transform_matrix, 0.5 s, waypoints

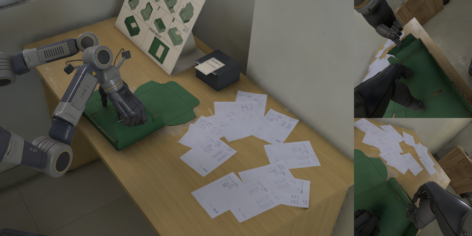R 532 -69 73, -5 12 -99, 43 -89 -13, 0, tips 21 37 107, 19 56 104, 7 45 63, -10 43 55, -22 42 51. L 540 74 17, 1 -1 -100, -19 98 -1, 82, tips 15 2 126, 21 -94 126, 3 -96 125, -12 -97 122, -28 -97 106. Base. Camera 65 -1042 1060, 41 62 -67, 84 -54 0
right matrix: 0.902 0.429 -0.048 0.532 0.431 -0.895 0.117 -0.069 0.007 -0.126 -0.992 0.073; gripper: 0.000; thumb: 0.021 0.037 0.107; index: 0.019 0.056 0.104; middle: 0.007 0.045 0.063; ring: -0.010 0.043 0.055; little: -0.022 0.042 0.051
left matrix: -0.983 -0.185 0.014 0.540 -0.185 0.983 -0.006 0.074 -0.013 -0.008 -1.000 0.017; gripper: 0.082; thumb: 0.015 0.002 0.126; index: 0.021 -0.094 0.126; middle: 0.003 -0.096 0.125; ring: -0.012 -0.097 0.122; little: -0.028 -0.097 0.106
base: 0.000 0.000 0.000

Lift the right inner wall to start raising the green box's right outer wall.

right matrix: 0.899 0.433 -0.072 0.536 0.439 -0.885 0.155 -0.083 0.003 -0.171 -0.985 0.072; thumb: 0.020 0.043 0.104; index: 0.020 0.052 0.103; ring: -0.010 0.044 0.055; little: -0.021 0.041 0.051
left matrix: -0.984 -0.176 -0.005 0.538 -0.176 0.984 0.013 0.074 0.003 0.014 -1.000 0.007; gripper: 0.053; thumb: 0.016 -0.017 0.125; index: 0.021 -0.087 0.127; middle: 0.004 -0.091 0.125
